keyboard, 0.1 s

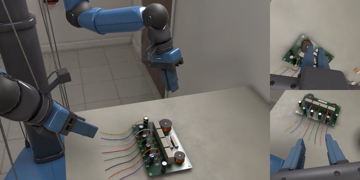R -121 463 480, 58 73 37, 67 -17 -72, 44. L 116 506 706, 26 94 -20, 67 -33 -66, 10. Camera 1502, 0 59 81, 100 0 0

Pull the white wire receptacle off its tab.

R> d3 f7 w8 i1 l4 L> a6 f7 s12 i1 e3
